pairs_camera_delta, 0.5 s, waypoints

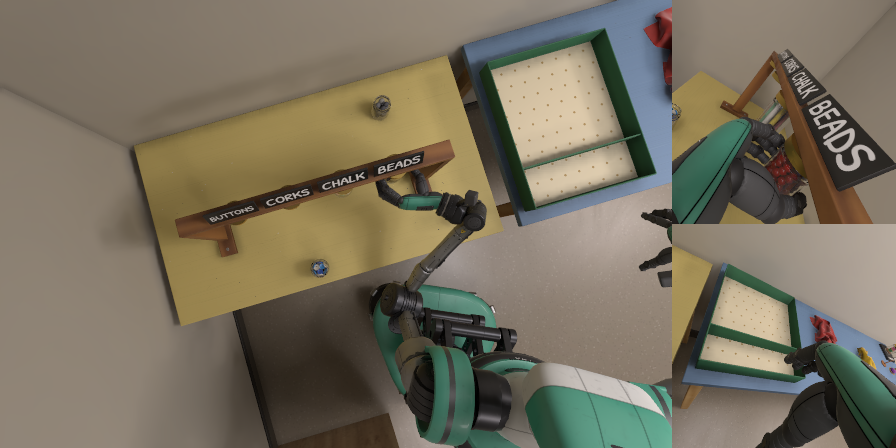R 701 39 889, 1 7 100, 14 -99 7, 96, tips 15 -12 123, 21 106 124, 4 106 125, -13 107 122, -28 104 102. L 142 -132 967, -49 -83 27, 87 -50 4, 53, tips 17 -14 125, 22 -81 126, 5 -82 125, -12 -82 121, -28 -78 109. Base. Camera 1247, -1 -7 -100

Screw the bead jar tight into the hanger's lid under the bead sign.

R: position x=-1 y=+0 z=+0 rotation rx=+0.1 ry=-0.1 rz=-0.1 | L: position x=-2 y=+0 z=+6 rotation rx=+0.9 ry=+2.2 rz=+32.7 grip=+15 thumb thumb_x=-1 thumb_y=+10 thumb_z=+0 index index_x=-1 index_y=-7 index_z=+0 middle middle_x=-1 middle_y=-6 middle_z=+0 ring ring_x=+0 ring_y=-7 ring_z=+0 little little_x=+1 little_y=-10 little_z=+0 | base forward=+0 left=+0 turn_left=-0.1
